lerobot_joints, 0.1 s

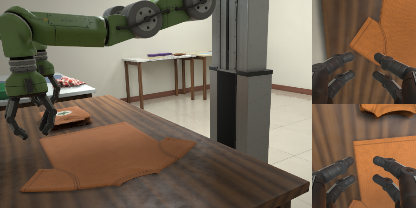R joints -9 29 47 15 144 111 -33, 638 -113 936, 0 0 -100, -99 -11 0, 31, tips 18 -24 147, 18 23 147, -18 23 147, -18 -24 147. L joints 4 39 25 32 39 -118 49, 660 237 935, -1 0 -100, -97 -23 0, 32, tips 18 24 147, 18 -24 147, -18 -24 147, -18 24 147. Torso joints 784. Base. Camera 592 994 1156, -32 -92 -24, -94 34 -5
{"right_j1.pos": -8.7, "right_j2.pos": 29.3, "right_j3.pos": 47.4, "right_j4.pos": 14.5, "right_j5.pos": 144.0, "right_j6.pos": 110.9, "right_j7.pos": -33.4, "right_grip.pos": 25, "right_thumb_x.pos": 18.4, "right_thumb_y.pos": -24.1, "right_thumb_z.pos": 146.8, "right_index_x.pos": 18.4, "right_index_y.pos": 23.4, "right_index_z.pos": 146.7, "right_middle_x.pos": -18.4, "right_middle_y.pos": 23.3, "right_middle_z.pos": 146.7, "right_ring_x.pos": -18.4, "right_ring_y.pos": -23.9, "right_ring_z.pos": 146.7, "left_j1.pos": 3.8, "left_j2.pos": 38.5, "left_j3.pos": 24.7, "left_j4.pos": 32.2, "left_j5.pos": 39.3, "left_j6.pos": -117.5, "left_j7.pos": 48.8, "left_grip.pos": 25, "left_thumb_x.pos": 18.4, "left_thumb_y.pos": 24.1, "left_thumb_z.pos": 146.8, "left_index_x.pos": 18.4, "left_index_y.pos": -24.0, "left_index_z.pos": 146.8, "left_middle_x.pos": -18.4, "left_middle_y.pos": -24.0, "left_middle_z.pos": 146.7, "left_ring_x.pos": -18.4, "left_ring_y.pos": 24.0, "left_ring_z.pos": 146.7, "t1.pos": 784.3, "forward.pos": 0.0, "left.pos": 0.0, "turn_left.pos": 0.0}

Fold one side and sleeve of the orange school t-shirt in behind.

{"right_j1.pos": -8.5, "right_j2.pos": 32.1, "right_j3.pos": 44.4, "right_j4.pos": 13.7, "right_j5.pos": 144.9, "right_j6.pos": 109.5, "right_j7.pos": -35.1, "right_grip.pos": 25, "right_thumb_x.pos": 18.4, "right_thumb_y.pos": -24.4, "right_thumb_z.pos": 146.8, "right_index_x.pos": 18.4, "right_index_y.pos": 23.8, "right_index_z.pos": 147.1, "right_middle_x.pos": -18.4, "right_middle_y.pos": 23.8, "right_middle_z.pos": 147.1, "right_ring_x.pos": -18.4, "right_ring_y.pos": -23.8, "right_ring_z.pos": 147.1, "left_j1.pos": 3.7, "left_j2.pos": 42.7, "left_j3.pos": 20.9, "left_j4.pos": 30.1, "left_j5.pos": 38.1, "left_j6.pos": -114.5, "left_j7.pos": 45.6, "left_grip.pos": 25, "left_thumb_x.pos": 18.4, "left_thumb_y.pos": 24.1, "left_thumb_z.pos": 146.8, "left_index_x.pos": 18.4, "left_index_y.pos": -24.1, "left_index_z.pos": 146.7, "left_middle_x.pos": -18.4, "left_middle_y.pos": -24.1, "left_middle_z.pos": 146.7, "left_ring_x.pos": -18.4, "left_ring_y.pos": 24.0, "left_ring_z.pos": 146.7, "t1.pos": 784.3, "forward.pos": 0.0, "left.pos": 0.1, "turn_left.pos": 0.0}
